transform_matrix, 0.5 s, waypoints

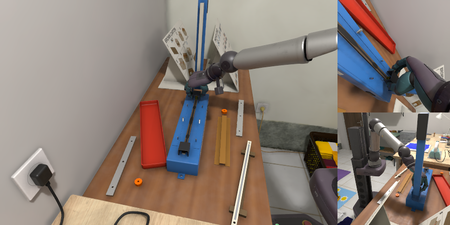R 495 -450 96, -6 -42 -91, 98 -21 4, 28, tips 16 25 124, 24 68 125, 6 68 125, -10 43 56, -22 42 51. Base. Camera 607 360 596, 1 -81 -59, -100 1 -4
matrix: 0.209 0.976 -0.060 0.495 0.882 -0.214 -0.420 -0.450 -0.423 0.035 -0.905 0.096; gripper: 0.028; thumb: 0.016 0.025 0.124; index: 0.024 0.068 0.125; middle: 0.006 0.068 0.125; ring: -0.010 0.043 0.056; little: -0.022 0.042 0.051
base: 0.000 0.000 0.000

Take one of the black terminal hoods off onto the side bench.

matrix: 0.208 0.976 -0.061 0.495 0.882 -0.214 -0.419 -0.450 -0.422 0.034 -0.906 0.105; gripper: 0.014; thumb: 0.019 0.061 0.109; index: 0.021 0.050 0.119; middle: 0.005 0.049 0.117; ring: -0.011 0.043 0.055; little: -0.021 0.042 0.051
